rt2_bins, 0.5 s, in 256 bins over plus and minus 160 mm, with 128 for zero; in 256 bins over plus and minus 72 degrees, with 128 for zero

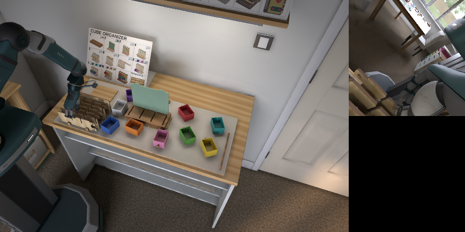R 131 377 118, -13 0 -99, 0 -100 0, 16, tips 15 31 125, 21 62 125, 4 63 125. Base. Camera 859 -261 1108, -19 62 -76, 94 33 3

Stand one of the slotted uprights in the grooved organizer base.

0 126 128 129 128 127 129 236 128 128 128 128 128 128 128 128 128 128 128 128
